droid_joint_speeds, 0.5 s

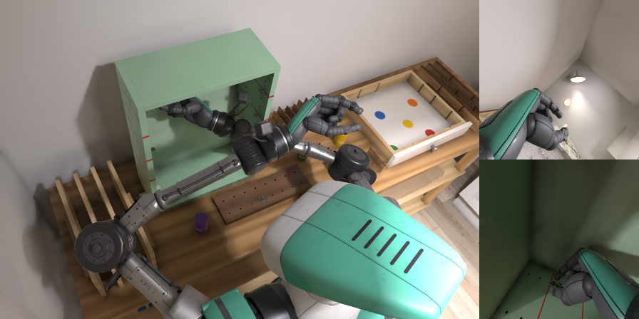R joints 83 25 -69 88 144 7 32, 629 122 388, 0 94 35, 100 1 -4, 2, tips 15 34 125, 16 58 126, 7 44 68, -10 41 61, -22 40 55. L joints 114 33 -68 120 103 -3 91, 282 -159 575, -63 -77 11, -76 58 -30, 9, tips 15 -30 124, 15 -65 125, 7 -43 74, -10 -40 66, -22 -39 59. Torso joints 192. Base. Camera -32 327 1126, 47 -34 -81, -46 -88 10

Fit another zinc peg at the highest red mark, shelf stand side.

[-0.11, -0.31, 0.19, -0.29, -0.12, -0.07, 0.02, 1.00, 0.000, 0.000, 0.000, 0.000, 0.000, 0.000, 0.000, 0.000, 0.000, 0.000, 0.000, 0.000, 0.000, 0.000, 0.000, 0.00, 0.00, 0.00, 0.00, 0.00, 0.00, 0.00, 0.90, 0.000, 0.000, 0.000, 0.000, 0.000, 0.000, 0.000, 0.000, 0.000, 0.000, 0.000, 0.000, 0.000, 0.000, 0.000, 0.000, 0.000, 0.000, 0.000]
